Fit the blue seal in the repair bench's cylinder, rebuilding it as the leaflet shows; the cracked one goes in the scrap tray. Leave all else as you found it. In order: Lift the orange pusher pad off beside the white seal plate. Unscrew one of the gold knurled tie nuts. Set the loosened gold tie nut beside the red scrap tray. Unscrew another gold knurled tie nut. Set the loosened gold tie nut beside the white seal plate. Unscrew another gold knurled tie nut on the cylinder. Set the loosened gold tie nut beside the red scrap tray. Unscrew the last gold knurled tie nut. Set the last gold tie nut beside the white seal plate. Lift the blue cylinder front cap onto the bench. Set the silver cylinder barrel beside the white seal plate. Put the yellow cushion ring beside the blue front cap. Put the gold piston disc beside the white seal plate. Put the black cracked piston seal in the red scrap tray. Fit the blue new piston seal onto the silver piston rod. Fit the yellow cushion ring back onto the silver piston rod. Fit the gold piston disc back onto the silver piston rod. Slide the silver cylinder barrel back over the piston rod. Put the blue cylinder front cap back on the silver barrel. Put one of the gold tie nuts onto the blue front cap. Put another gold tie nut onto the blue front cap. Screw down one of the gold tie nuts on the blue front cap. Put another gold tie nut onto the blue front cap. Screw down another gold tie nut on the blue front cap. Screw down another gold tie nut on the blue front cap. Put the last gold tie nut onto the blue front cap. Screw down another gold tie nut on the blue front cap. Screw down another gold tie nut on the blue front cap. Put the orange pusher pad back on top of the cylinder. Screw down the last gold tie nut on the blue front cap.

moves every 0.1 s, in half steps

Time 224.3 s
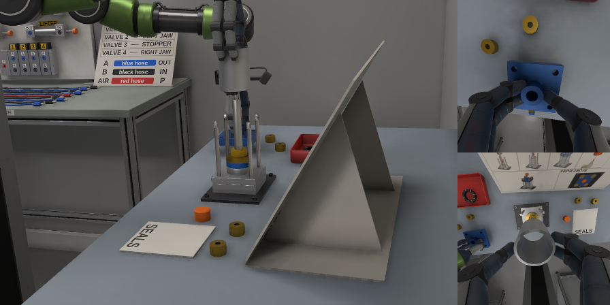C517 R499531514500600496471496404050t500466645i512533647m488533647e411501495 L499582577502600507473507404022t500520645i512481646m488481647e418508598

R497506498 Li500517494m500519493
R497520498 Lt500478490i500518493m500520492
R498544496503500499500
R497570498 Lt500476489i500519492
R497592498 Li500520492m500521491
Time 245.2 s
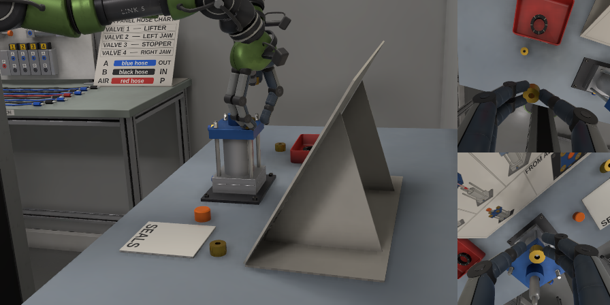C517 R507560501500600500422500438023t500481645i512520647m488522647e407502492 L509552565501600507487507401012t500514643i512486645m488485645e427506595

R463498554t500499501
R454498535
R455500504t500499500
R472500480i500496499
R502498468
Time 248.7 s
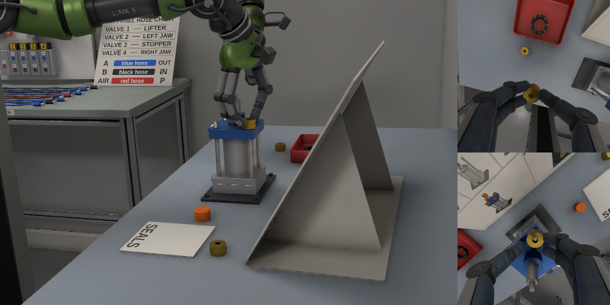C517 R503560506500600500422500438024t500479645i512521647m488520647e402504494 L509552565501600507487507401012t500514643i512486645m488485645e427506595

R468500491
R488498474
R512500467
R522498455
R521498445
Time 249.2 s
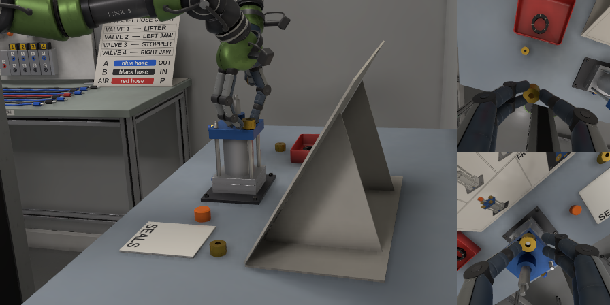C517 R503560501500600501422500437030t500473646i512520646m488520647e402504493 L509552566501600507487507401012t500514643i512486645m488485645e427506595

R529500462t500505499
R538500493t500508499
R524498530t500507499
R498498551t500501500
R469498556
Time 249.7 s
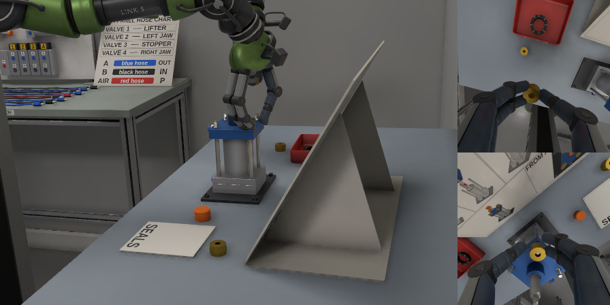C517 R507560502500600500422500438024t500480645i512520646m488523648e407503493 L509552565501600507486507401012t500514643i512486645m488485645e427506595

R457498548
R455498518t500499500
R462500490
R488500471
R511500464
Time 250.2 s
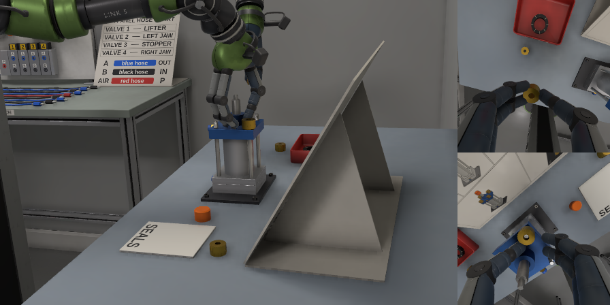C517 R500560504500600500422500438024t500479646i512520646m488520647e399505493 L509552565501600507487507401012t500514643i512486645m488485645e427506595

R520498454
R519498445
R528500463
R537500495t500508498
R524498530t500507498
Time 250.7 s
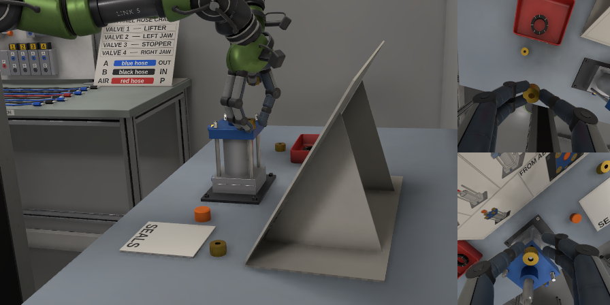C517 R507560499500600501422500438024t500479645i512520646m488520647e405503492 L510552565501600507487507401012t500514643i512486645m488485645e427506595

R499496549t500502500
R471498555t500499500
R458500547
R455500518t500499500
R460500491
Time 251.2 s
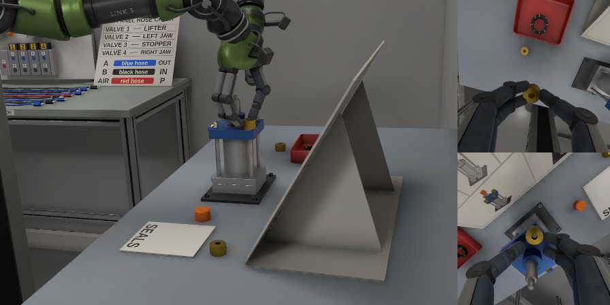C517 R501560507500600500422500438024t500479645i512521647m488520647e402504494 L509552565501600507487507401012t500514643i512486645m488485645e427506595

R487498472
R511500464
R520498454
R519500445
R528500463t500505499
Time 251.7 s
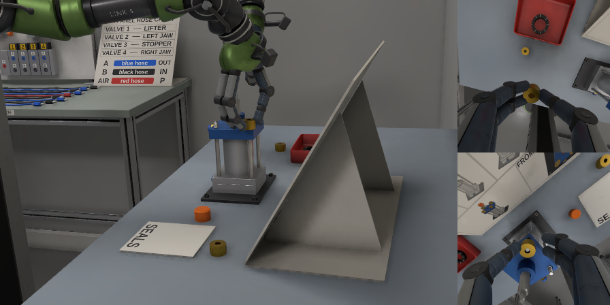C517 R503560500500600501422500437030t500473646i512520646m488520647e403504492 L509552566501600507487507401012t500514643i512486645m488485645e427506595

R537500495t500508499
R524498530t500507499
R498496551t500501500
R470498554 Lt500473486m500527485
R458498547
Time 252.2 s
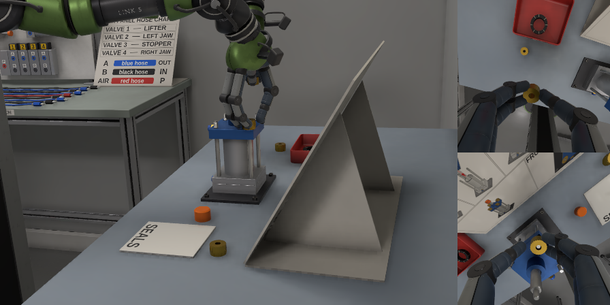C517 R505560505500600500422500438025t500480645i512521647m488522647e405503493 L509552565501600507486507401012t500515644i512486645m488486645e427506595

R455500518t500499500
R460500491
R487500472
R511500464 Lt500472485m500526487
R520498454
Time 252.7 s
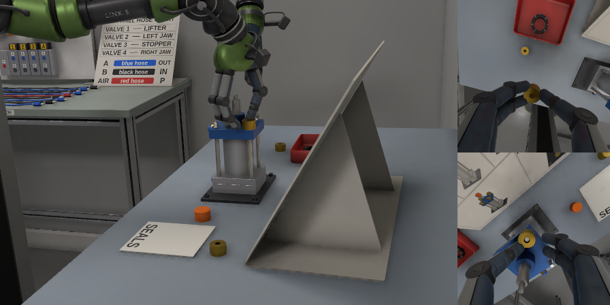C517 R501560504500600501422500438025t500478646i512520646m488520647e400505493 L509552565501600507487507401012t500515644i512486645m488486645e427506595

R520498444
R528500463t500505499
R538500493t500508498
R524498530
R500496548t500501500
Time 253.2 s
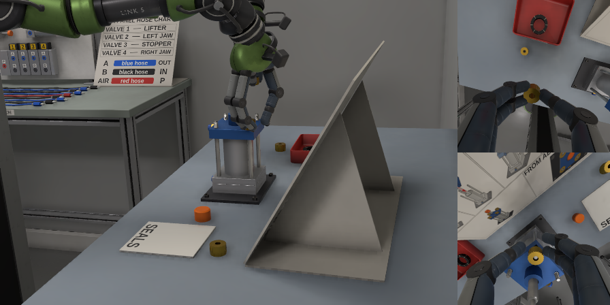C517 R508560500500600500422500438023t500480645i512520646m488520647e407502492 L509552565501600507487507401012t500515644i512486645m488486645e427506595

R481498537
R476498518
R483498501
Rm500497499
Rm500499499
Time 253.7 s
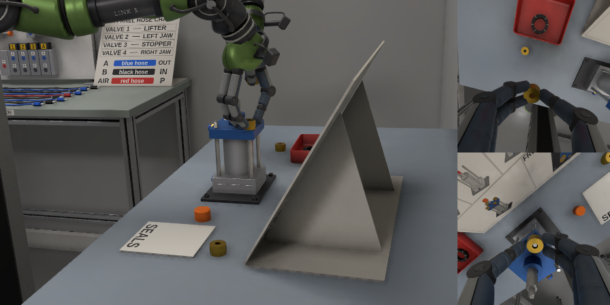C517 R504560503500600500422500438023t500479646i512520646m488520647e404504493 L509552565501600507487507401012t500515644i512486645m488486645e427506595

hold
Rm500501500
hold
R497500501497500501500
R499500502495500504500
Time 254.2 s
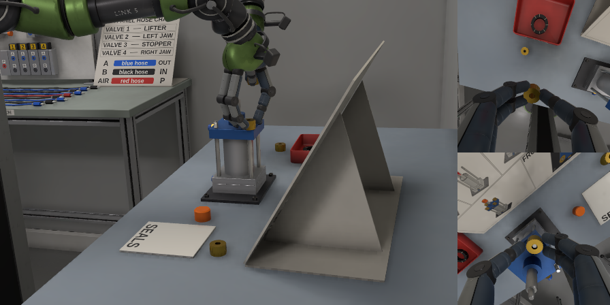C517 R504560503500600500422500438024t500479646i512520646m488520646e404504493 L509552565501600507487507401012t500515644i512486645m488486645e427506595

R499502502493500507500
R500502500495500508500
R497502501495478508500
R497502501495438504500
R494502501497398501500
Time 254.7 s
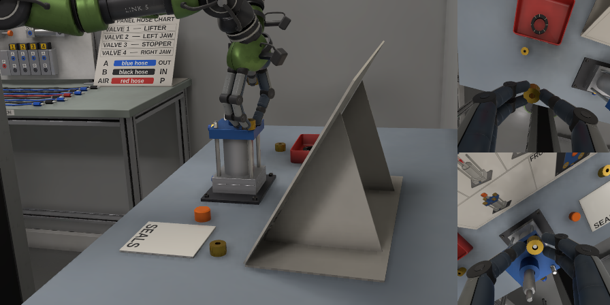C517 R505561503496600494435493424023t500480645i512520646m488520646e408502493 L509552565501600507487507401012t500515644i512486645m488486645e427506595

R494502501500378500500t500499500
R493500503502392501500
R496500502502432501500
hold
hold
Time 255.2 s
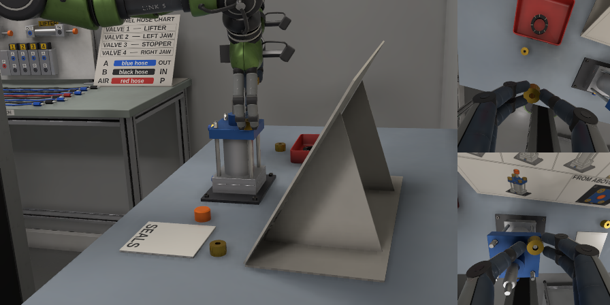C517 R504561504499600493487493401023t500480645i512520646m488520646e415499492 L510552565501600507487507401012t500515644i512486645m488486645e427506595

R496500500t500504500i500495500m500496500
hold
Rt500499500i500495500m500495500
Rt500505498i500496498m500496498
Rt500519492i500486494m500486495
Rt500531483i500477489m500478489
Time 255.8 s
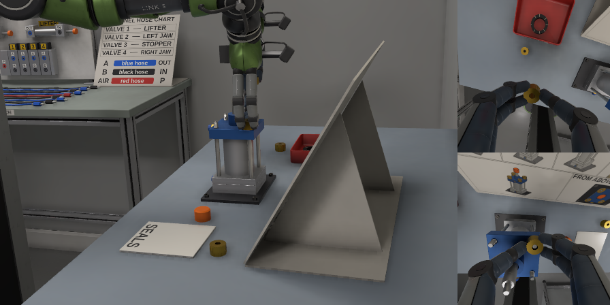C517 R504561504499600493487493401014t500484644i512515646m488515646e416499492 L509552565501600507487507401012t500515644i512486645m488486645e427506595

Rt500532480i500475487m500476488
Rt500531481i500474487m500475488
Rt500530482
hold
R498496499500522500500
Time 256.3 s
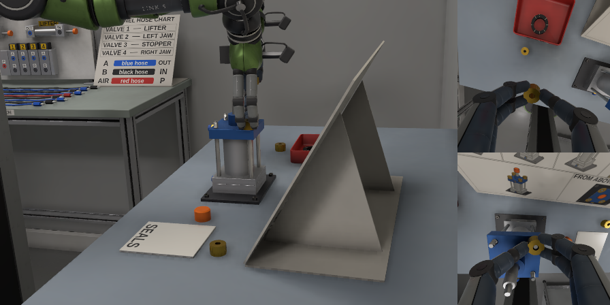C517 R504561504499600493486493401011t500486643i512515645m488514645e415499492 L509552565501600507487507401012t500515644i512486645m488486645e427506595

R499498497500562500500
R499498497500600500500
R499496497501622498500
R499496497501606498500t500516493i500486495m500487495
R499496497501568498500t500501500i500500501m500500501
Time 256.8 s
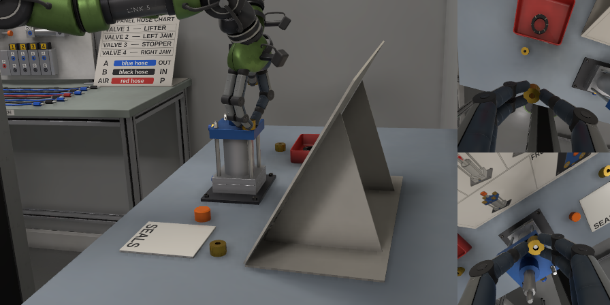C517 R505561504494600495427493432012t500485643i512514646m488514645e408502493 L509552565501600507487507401012t500515644i512486645m488486645e427506595

Rt500499500i500501500m500502500
R498498499499510497500t500498500i500503500m500502500
Rt500499499m500501499
hold
hold
hold
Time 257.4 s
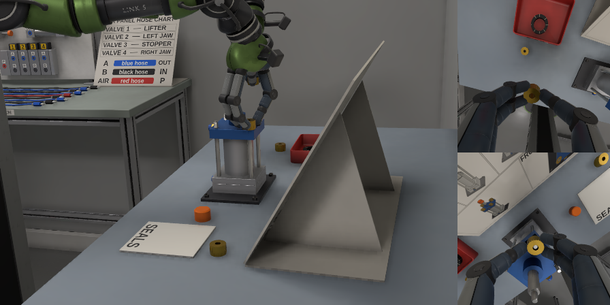C517 R505561503495600496422493438018t500483643i512517646m488517646e407503494 L509552565501600507487507401012t500515644i512486645m488486645e427506595

L493498486
L484498461
R496486500 L473496431
R496462500 L463496402503500499500
R496452483500496500500 L455496385
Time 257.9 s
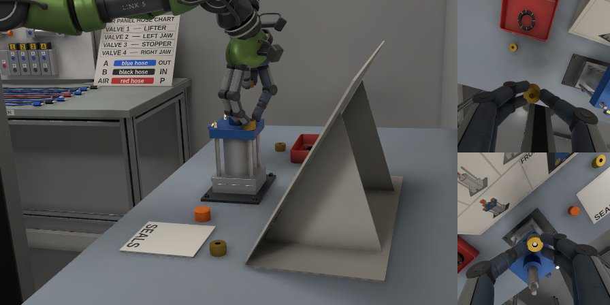C517 R505558503495600496422493438018t500483643i512518646m488517645e407503494 L505552553501600508487508401012t500515644i512486645m488486645e425506593

R495462459500492500500i500501500m500501500 L451496376t500471484i500526486m500525487
R497492427500486500500t500498501i500502500m500502500 L452496374
R496522402502482501500t500497502i500503500m500503501 L454496375502500501500
R496544388500478500500t500496502 L458498388
R490554382499476502500m500502501 L464498408
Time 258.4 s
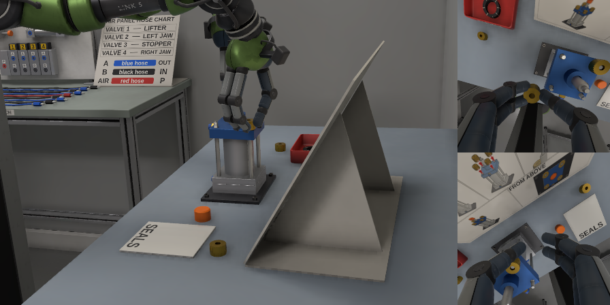C517 R504559486496600495430493429023t500479645i512520646m488520646e408502489 L496552528501599510487510401012t500515644i512486645m488486645e425506587

R483558382500474500500 L475496436
R473558383500474500500
R464558386500474500500 L493496488
R454558390498476499500
R448558393498476499500
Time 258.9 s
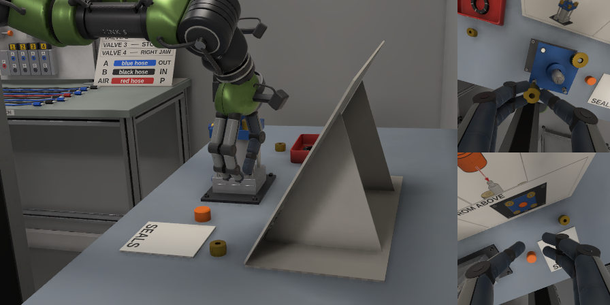C517 R499571464496600495443494418025t500479645i512521646m488520647e410500481 L494551521500600510487510401012t500515644i512486645m488486645e426505584

R444556395498476499500
R450556408500478500500 L499498502501500498500
R461556432499484502500
R476548460499490502500
R488528482
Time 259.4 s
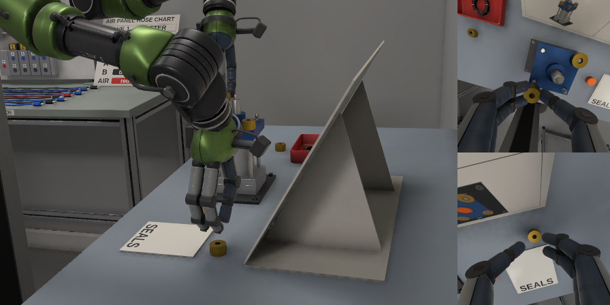C517 R490584445497600494455493411025t500479645i512521646m488520647e411498473 L494551521501599510487510401012t500515644i512486645m488486645e426505584

hold
hold
hold
hold
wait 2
L499500502
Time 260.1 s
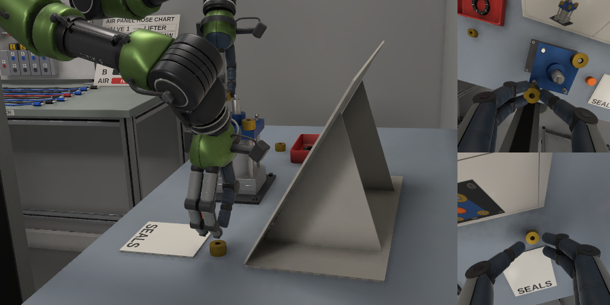C517 R489585445497600494455493411025t500479645i512521646m488520647e412498472 L494551521501599510487510401012t500515644i512486645m488486645e426505584

R500498504 L498500503
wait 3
L499498502
hold
R499500502 L499500502
R499512502 L498514503496500500500
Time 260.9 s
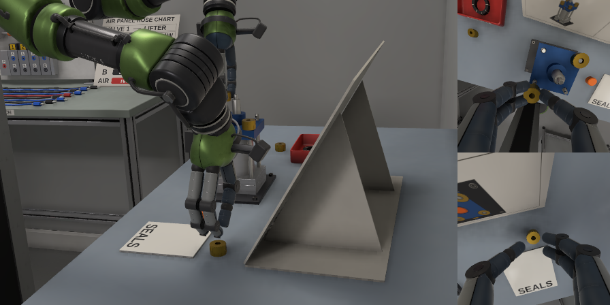C517 R489585445497600494455493411025t500479645i512521646m488520647e412498472 L494552522501599510487510401012t500515644i512486645m488486645e426505584

R499526502 L498530503491500499500
R498532503 L497536505491500499500
R498530503 L498530503494500498500
R498526503 L498522503
R499522502t500503500i500497500m500496500 L499518502
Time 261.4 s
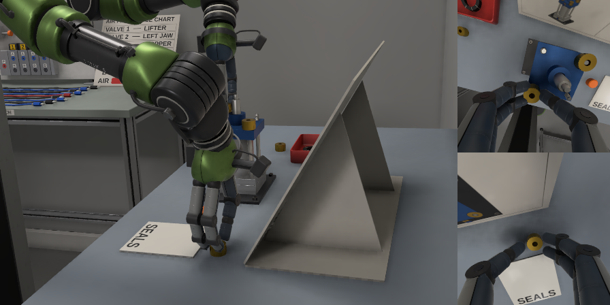C517 R489591446497600494455493411025t500479645i512521646m488520647e415496471 L494558522502600506487506401012t500515644i512486645m488486645e424506586

R499514502t500504500m500495500 L497516501498500499500
Ri500496500m500495500 L497514501498506499500
Rt500504500i500496500m500496500 L496510502498542499500
R497500501t500501501i500499501m500499500 L495504504500582500500
Rt500512495i500492497m500490496 L495502504500614500500m500524488
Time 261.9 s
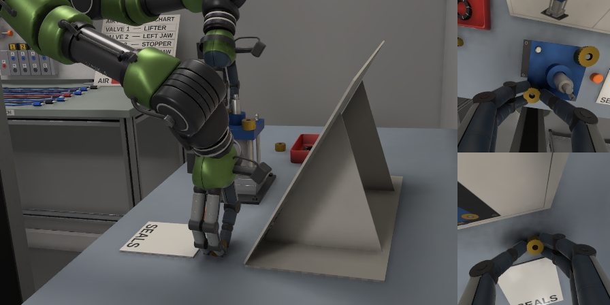C517 R490593446497600494455493411016t500483645i512517646m488516647e416495470 L494560522504600504468505406012t500515644i512486645m488486644e426505585

Rt500524487i500482492m500480491 L495502504500620500500
Rt500528484i500479490m500476489 L496502502499588502500
Rt500524487m500478490 L496502502501548503500
R498490503t500519491i500484493m500481492
R498482503
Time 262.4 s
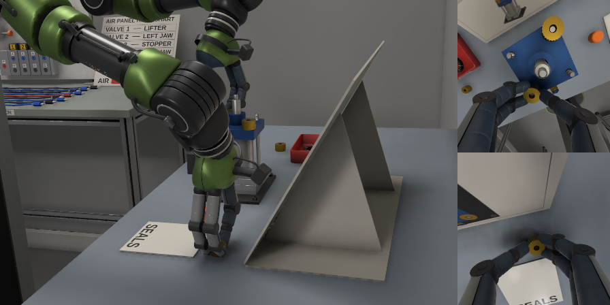C517 R490593445497600494455493411011t500486643i512515645m488515646e416495470 L493560522505600502422505438012t500515644i512486645m488486644e432503581

R499466502
R499458502i500483493m500480492
R499464502
hold
R497492501
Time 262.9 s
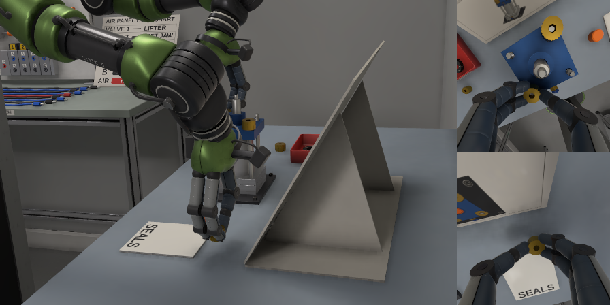C517 R490587446497600494455493411011t500486643i512515645m488515646e413497472 L493560522505600502422505438012t500515644i512486645m488486645e433503580

Rt500521489i500482492m500478490
Rt500524488i500479491m500476489
Rt500526485i500477489m500474487
R496488507500498500500t500526486i500478490 Lt500484493i500514494m500513495
R489468517500494500500t500525486 Lt500501500i500501500m500501500
R483444530500488500500m500475488 Lt500501500i500499500m500499500
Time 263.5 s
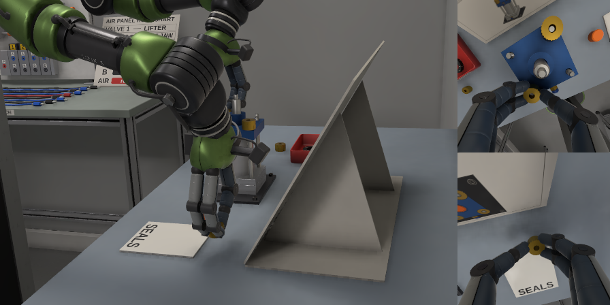C517 R489585446497600494456493410011t500487643i512515645m488514646e411498473 L493560522505600502422505438014t500516644i512485645m488485645e433503580

R474422540500484500500t500523488i500480491m500477489 Lt500501500i500499500m500499500
R470406550500480500500t500518492i500484493m500481491 L499498502499500502500
R468398553500478500500t500521490i500482492m500478490 L501492503496500507500
R467396555500478500500t500524488i500480491m500476489 L507490493495498508500
R466398552500478500500t500525486i500479490m500475487 L515492476496498507500
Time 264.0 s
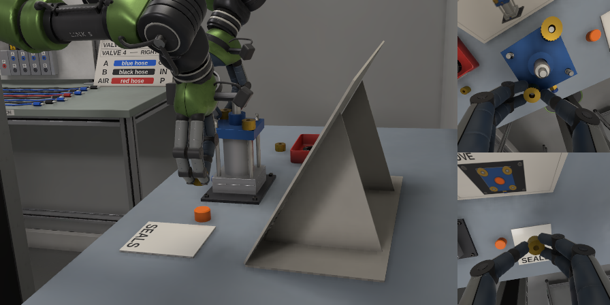C517 R483566456498600493469493405011t500486643i512515645m488514646e401504480 L493560522502600501421502438017t500517644i512483646m488483645e434502580

R470410547500480500500t500525487m500475488 L523494475m500501499
R475426539502484501500t500524487m500476488 L529496495499500502500
R483450527 L520498517m500505498
R491472513501494503500 L495500530
L478500538t500502501i500498501m500499501
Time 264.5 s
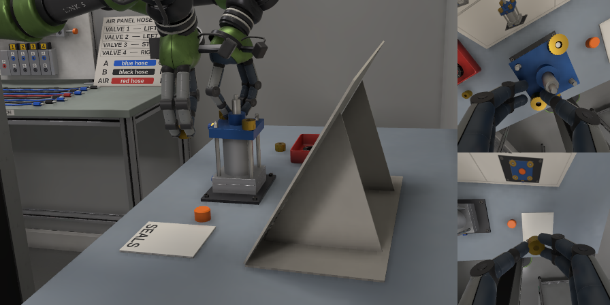C517 R479552463499600493479493402011t500486643i512515645m488514646e396505484 L498559521500600499422499438018t500519644i512484645m488484644e438500578

R498494503 L476500556i500498500
R497496505500500500500 L470502554
L457502530t500492498
L463500491t500490497
L484500459t500495498
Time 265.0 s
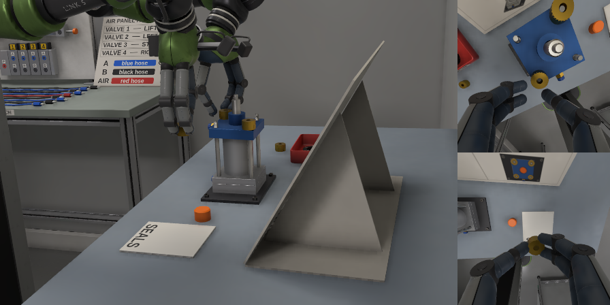C517 R479552464499600493480493402011t500486643i512515645m488514646e397505483 L491559527500600499422500438020t500519645i512482645m488483645e431504583

L514498445t500501500i500499501m500498501
L533498445t500503501
Rt500525487m500475487 L542498465
L540498497
L524498522
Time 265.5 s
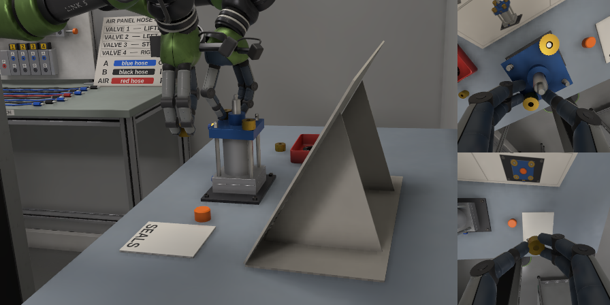C517 R479552463499600493480493402011t500486643i512515645m488514646e397505483 L497559519500600500422500438024t500520645i512480647m488479647e438500577

R496496502 L494498534
L477498543
L477500554
L472500551
L460500524t500493499
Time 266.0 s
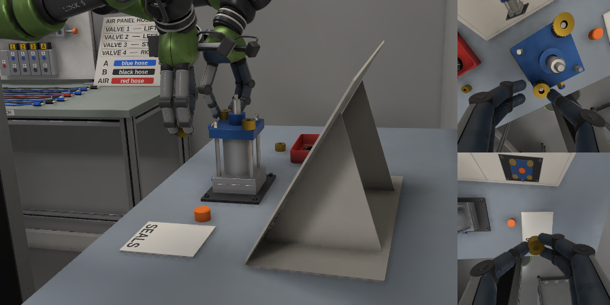C517 R478552463499600493480493402011t500486643i512515645m488514646e397505483 L494559526500600499422499438030t500527646i512481647m488481647e434503582

L463500488t500492499
L484500459i500499500
L513500447t500499500m500499500
L534498448t500501500
L541498467i500504499
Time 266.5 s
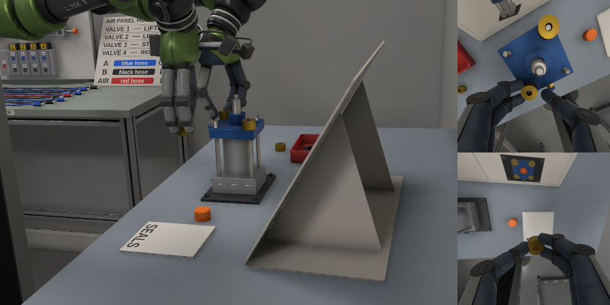C517 R479552464499600493480493402011t500486643i512515645m488514646e397505483 L493560521499600500422500438025t500520645i512478647m488479647e435502579

L540498497
L524498522m500504499
L494498534
L477498543m500501500
L475500553
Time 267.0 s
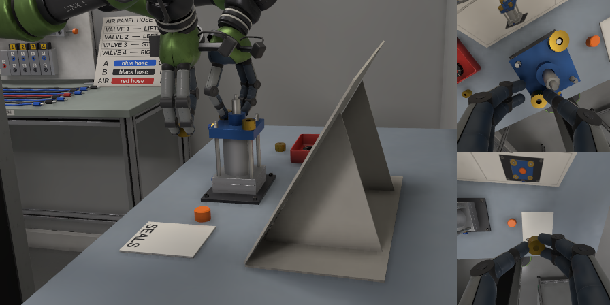C517 R479552463499600493480493402011t500486643i512515645m488514646e397505483 L497559521500600499422499438025t500522646i512480646m488480646e437501580

L472500551
L460500524t500493498
L463500488t500492498
L484500459t500497499
L513500447t500500501
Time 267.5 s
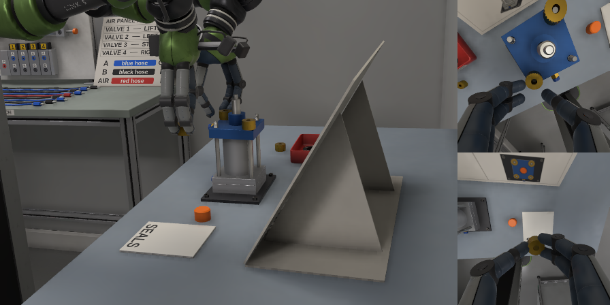C517 R479551464499600493480493402011t500486643i512515645m488514646e397505483 L490559526500600499422500438023t500520645i512480646m488480647e431504583

L534498448t500501501
L541498467
L540498497
L524498522m500504499
L494498534
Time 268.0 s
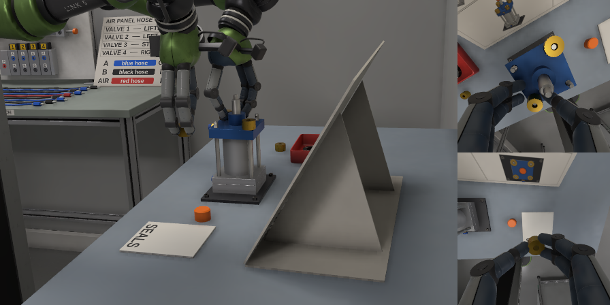C517 R479552463499600493480493402011t500486643i512515645m488514646e397505483 L498560520500600500422500438024t500521646i512480646m488480647e439500578

Rt500524488m500474487 L478498541m500501500
L477500554
L473500549t500497499
L459500523t500493498
L463500488t500491497
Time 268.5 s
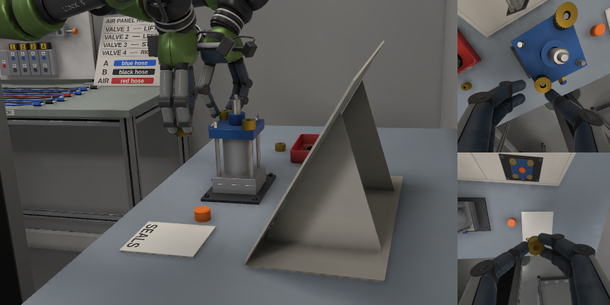C517 R478552463499600493480493402011t500486643i512514645m488514646e397505483 L494559527500600499422500438028t500525647i512480646m488480647e432503583

L484500459t500496499
L513500447t500500501
L534498448t500502501
L541498467
L540498497
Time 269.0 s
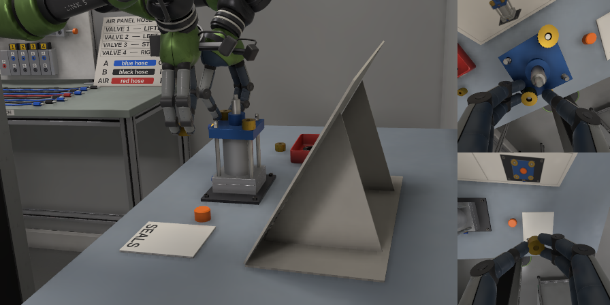C517 R479552463499600493480493402011t500486643i512514645m488514646e397505483 L495560519500600500422500438026t500521646i512479647m488477648e437501578

L524498522
L494498534
L477498543
L477500554
L473500549t500497499
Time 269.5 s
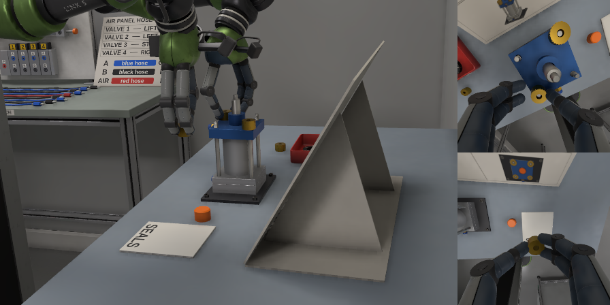C517 R479552463499600493480493402011t500486643i512514645m488514646e397505483 L495560524500600499422499438030t500527647i512480646m488480647e435502581

L460500522t500493498
L464500486t500491498
L484500459t500496499
L507498457t500499500
L518498476t500501500
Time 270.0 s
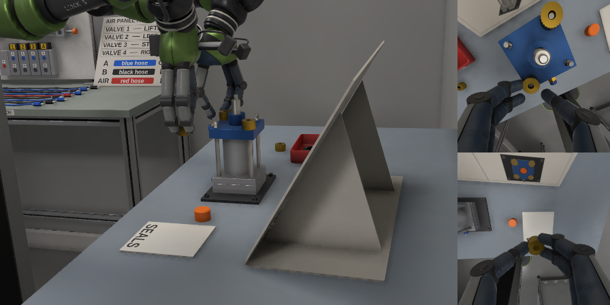C517 R479551464499600493480493402011t500486643i512514645m488514646e397505483 L491560523500600500422500438024t500520645i512476647m488480647e432503581

L516498494
Lt500501500i500504499
hold
Li500501500
hold
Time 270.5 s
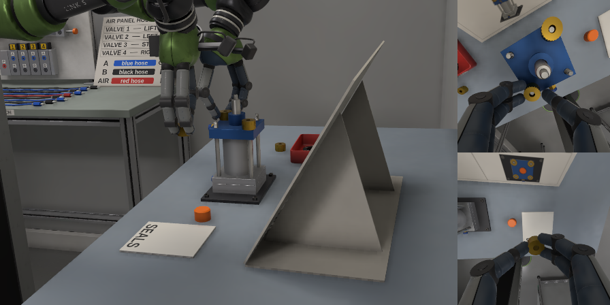C517 R479552463499600493480493402011t500486643i512514645m488514646e397505483 L493560522500600500422500438023t500521645i512480646m488480647e434502580

hold
L509500482i500499500
L519500470
L528500482
L527500510
